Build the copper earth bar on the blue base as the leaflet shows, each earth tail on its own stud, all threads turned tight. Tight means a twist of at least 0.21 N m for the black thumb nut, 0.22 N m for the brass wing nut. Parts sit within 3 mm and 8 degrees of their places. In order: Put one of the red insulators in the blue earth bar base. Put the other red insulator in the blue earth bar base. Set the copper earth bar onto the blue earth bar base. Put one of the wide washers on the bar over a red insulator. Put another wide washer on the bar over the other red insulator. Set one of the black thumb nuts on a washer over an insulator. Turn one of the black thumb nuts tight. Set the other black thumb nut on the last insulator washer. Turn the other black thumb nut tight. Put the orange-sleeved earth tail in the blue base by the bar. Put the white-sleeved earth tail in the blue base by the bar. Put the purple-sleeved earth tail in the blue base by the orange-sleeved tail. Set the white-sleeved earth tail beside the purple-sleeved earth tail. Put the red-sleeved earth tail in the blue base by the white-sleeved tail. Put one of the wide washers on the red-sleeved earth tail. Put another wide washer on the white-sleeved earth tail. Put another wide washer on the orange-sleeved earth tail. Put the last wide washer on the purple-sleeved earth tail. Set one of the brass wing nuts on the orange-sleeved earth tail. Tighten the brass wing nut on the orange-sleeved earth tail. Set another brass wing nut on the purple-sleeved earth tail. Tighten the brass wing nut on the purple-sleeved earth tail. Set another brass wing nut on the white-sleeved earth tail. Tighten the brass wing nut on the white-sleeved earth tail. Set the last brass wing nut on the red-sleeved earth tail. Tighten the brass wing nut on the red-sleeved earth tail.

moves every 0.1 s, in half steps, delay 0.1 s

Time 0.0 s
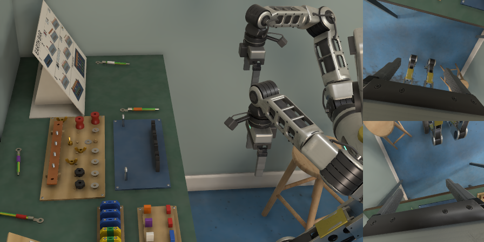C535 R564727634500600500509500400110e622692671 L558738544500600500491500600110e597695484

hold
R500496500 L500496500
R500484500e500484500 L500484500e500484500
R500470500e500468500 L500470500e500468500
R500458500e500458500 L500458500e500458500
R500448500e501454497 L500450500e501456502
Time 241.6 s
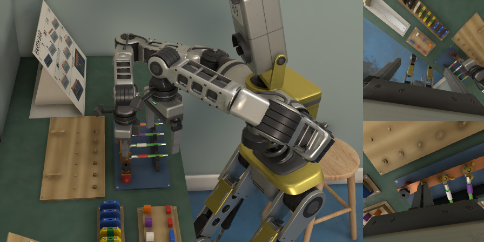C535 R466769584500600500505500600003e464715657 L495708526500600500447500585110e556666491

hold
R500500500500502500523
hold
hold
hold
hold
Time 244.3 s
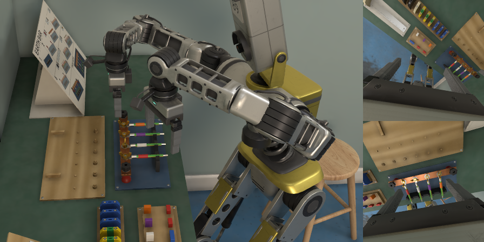C535 R459740609500600500489500599110e475707676 L495708526500600500447500585110e556665490

hold
hold
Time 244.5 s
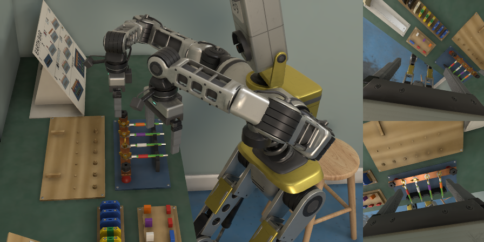C535 R459740609500600500489500599110e475707676 L495708526500600500447500585110e556665490

done
